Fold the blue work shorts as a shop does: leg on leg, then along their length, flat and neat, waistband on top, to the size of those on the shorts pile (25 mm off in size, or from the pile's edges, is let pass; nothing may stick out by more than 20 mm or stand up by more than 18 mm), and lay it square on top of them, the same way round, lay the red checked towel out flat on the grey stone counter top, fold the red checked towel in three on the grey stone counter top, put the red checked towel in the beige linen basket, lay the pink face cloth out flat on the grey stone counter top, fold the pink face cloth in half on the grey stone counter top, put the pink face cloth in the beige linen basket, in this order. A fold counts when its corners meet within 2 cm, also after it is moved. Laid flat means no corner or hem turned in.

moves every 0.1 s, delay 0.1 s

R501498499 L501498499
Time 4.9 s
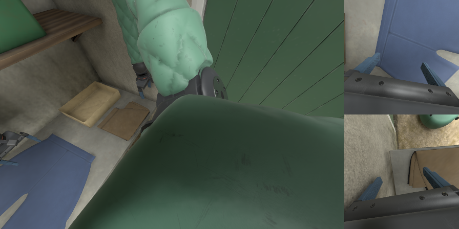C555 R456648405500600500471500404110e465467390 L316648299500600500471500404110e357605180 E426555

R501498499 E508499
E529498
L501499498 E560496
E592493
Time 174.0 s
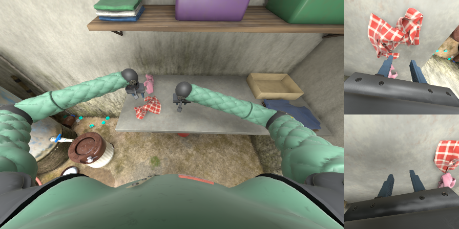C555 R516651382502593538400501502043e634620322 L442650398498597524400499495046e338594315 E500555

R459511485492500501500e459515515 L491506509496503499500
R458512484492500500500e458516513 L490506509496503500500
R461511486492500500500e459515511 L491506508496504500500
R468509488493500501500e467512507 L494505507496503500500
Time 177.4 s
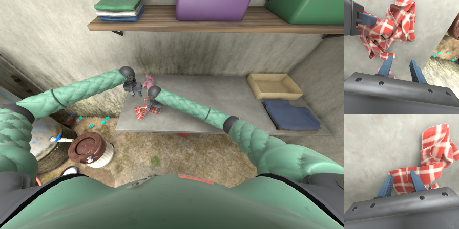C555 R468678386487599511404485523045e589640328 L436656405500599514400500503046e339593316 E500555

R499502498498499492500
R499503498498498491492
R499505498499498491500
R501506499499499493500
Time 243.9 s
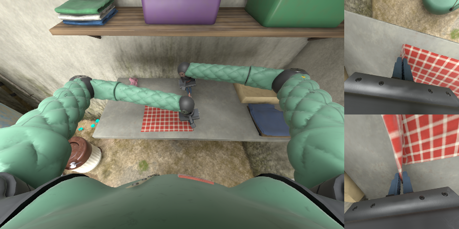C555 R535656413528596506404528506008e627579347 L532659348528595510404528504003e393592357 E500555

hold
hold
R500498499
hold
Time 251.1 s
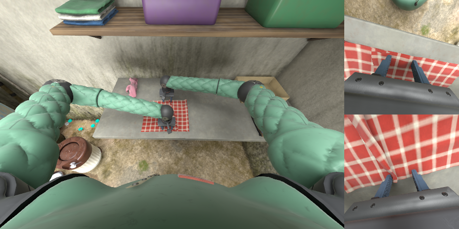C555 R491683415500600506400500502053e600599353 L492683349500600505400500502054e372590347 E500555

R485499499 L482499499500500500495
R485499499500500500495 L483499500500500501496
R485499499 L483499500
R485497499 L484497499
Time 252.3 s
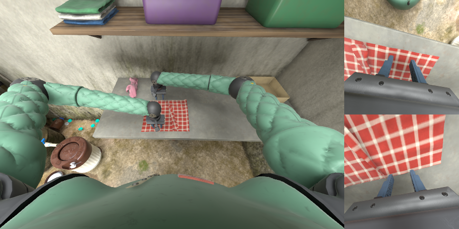C555 R476675414500600506400500502044e589596357 L475675349500600505400500502044e356581339 E500555

hold
R501498499
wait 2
R502498499
hold
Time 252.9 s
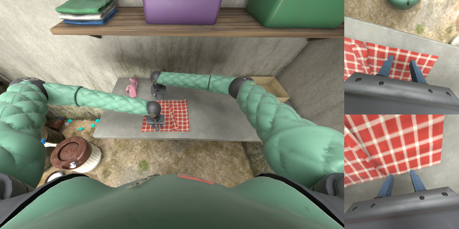C555 R476675414500600505400500502044e589596357 L475675349500600505400500502044e356581339 E500555

hold
hold
R505496496500500500495 L496497498
R509493494500500500486 L490495498501500500500
R514491491501500500500 L484493498
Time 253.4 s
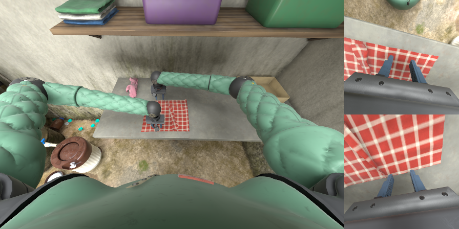C555 R477675414500600505400500502044e590596357 L475675349500600505400500502044e355580338 E500555

R517490488501500500479e515495498 L479492498501500500497
R520491487 L477493498501500500497
R521493488501500500492 L477494498e482489485
R522497488 L478496498
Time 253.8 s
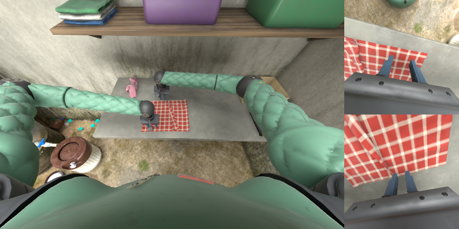C555 R484671410500600507400500502021e598593356 L465672349500600507400500502041e347577332 E500555

R523499488500500500496 L479497498
R524502488 L480499497
R523503489 L482498497
R523505489 L483498497
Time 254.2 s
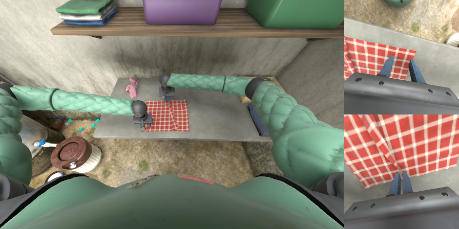C555 R493671405500600507400500502007e608594352 L456671349500600507400500502041e339574325 E500555

R521507490500500500493 L484499497
R516513491e509505494 L488499498
R510518493e502507496 L494499498
R504521495e496511497
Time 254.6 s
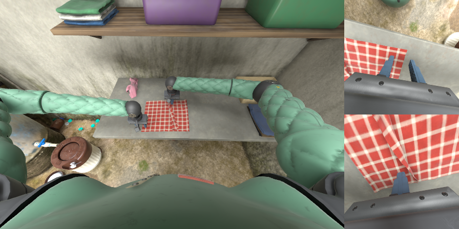C555 R501674401500600507400500503000e616595349 L449671348500600507400500502041e334572319 E500555

R499519494e493512498 L500499499
R491511490
R484502487
R483499482
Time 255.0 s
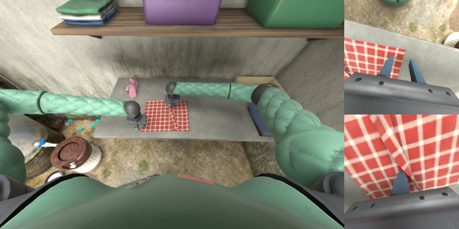C555 R502683399500600507400500503000e615599347 L448671348500600506400500502041e333572319 E500555

R487499479
R493499476
R498499474e500503499
R501499474 Le504498505
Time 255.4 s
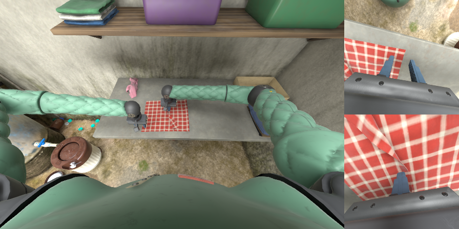C555 R495683391500600507400500502000e612601347 L448671348500600507400500502041e333572319 E500555

R500498474
R500498474 L501498500501500500500
R500499475
R500499474 L500499499
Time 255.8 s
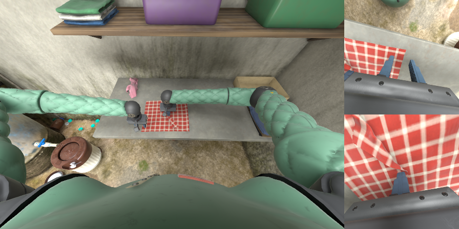C555 R494683379500600507400500503000e614602346 L448671348500600507400500502041e333571319 E500555

R500499474
R501499474
R501499474e501503498
R501499474
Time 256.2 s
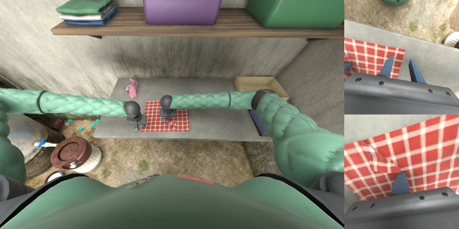C555 R494683369500600507400500503000e616605344 L448671348500600507400500502041e333571319 E500555

R501499475
R501499475
R501499473
R501499473e500505497
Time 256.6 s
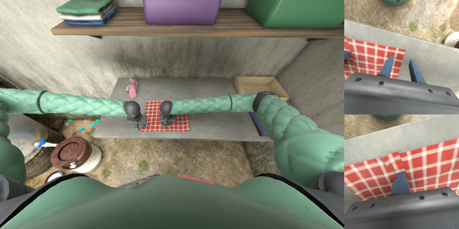C555 R494683357500600507400500502000e617607342 L448671348500600507400500502041e333571319 E500555

R500498474e499503499
R500496476
R500493479
R499485486
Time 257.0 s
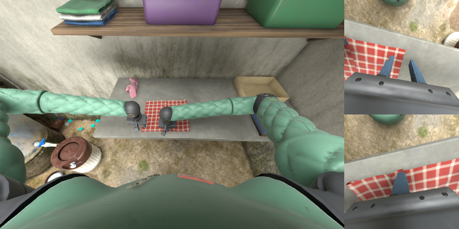C555 R493683348500600507400500502000e617609341 L448671348500600507400500502041e333571319 E500555

R499479493
R499480497
R499485498
R500491498
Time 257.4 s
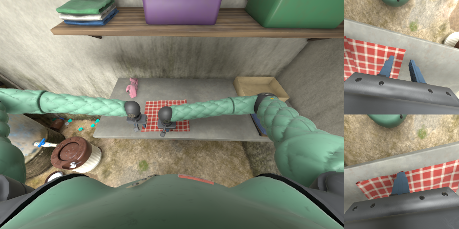C555 R493676343500600507400500503000e617608342 L448671348500600507400500502041e333571319 E500555

R501496499
hold
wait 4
R500500499
hold
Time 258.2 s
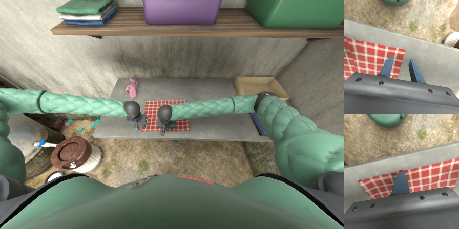C555 R492674343500600507400500502000e617607342 L448671348500600507400500502041e333571319 E500555

hold
hold
R501496509500500500510e499493504
R499494521500500500509e498489507
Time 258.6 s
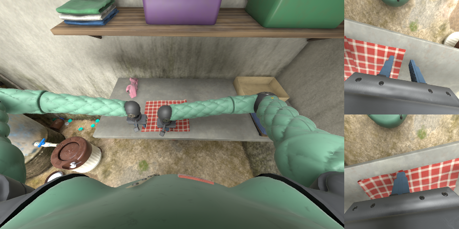C555 R492674343500600507400500502000e617607342 L448671348500600507400500502041e333571319 E500555

R496492534e495488509
R493491542500500500505e491489511
R489490546e486490512
R486492546501500500511e482491513 L501498499
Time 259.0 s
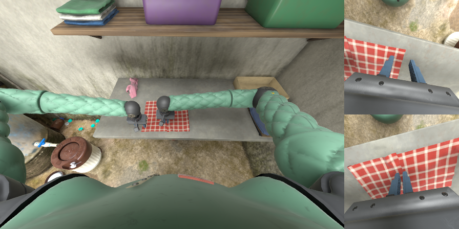C555 R490671359501600507400500502008e615602346 L448671348500600507400500502041e333571319 E500555

R484493545e478492513
R482495544500500500506e474494513
R479497542e472496512
R476498542501500501504e468497512
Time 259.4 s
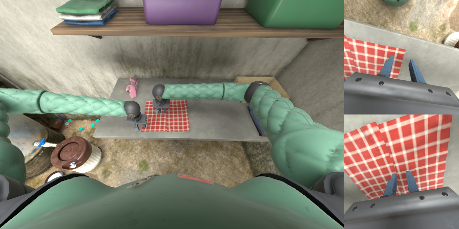C555 R483669379501600507400501502025e607599351 L448671348500600507400500502041e333571319 E500555

R473499539
R469500536501500500505
R467501533
R465501531500499500504
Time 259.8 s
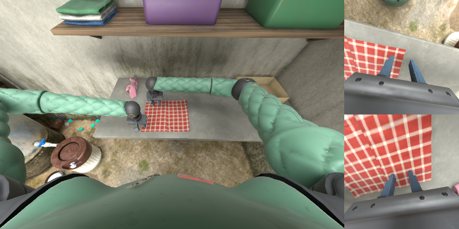C555 R470670396501600507400501502034e592597356 L448671348500600507400500502041e334571319 E500555

R463502530e450498509
R464503528501500501500
R470502522
R478501515
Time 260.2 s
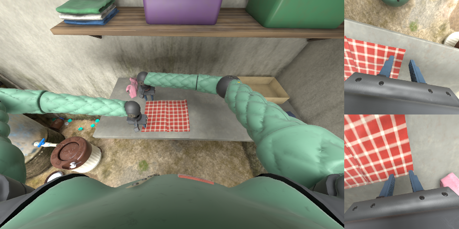C555 R455671410500600507400500502038e574596360 L448671348500600507400500502041e334571319 E500555

R489500507
R498499501501500500503
hold
hold
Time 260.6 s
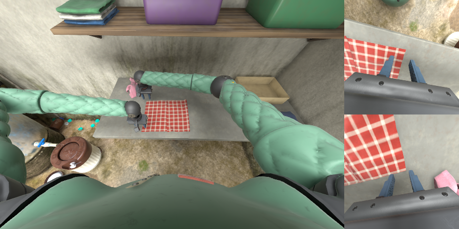C555 R451672413500600507400500502041e567597361 L449671348500600507400500502041e334571319 E500555

hold
hold
R501502499 L501503499
R501507499499500500500 L502508498499500500500
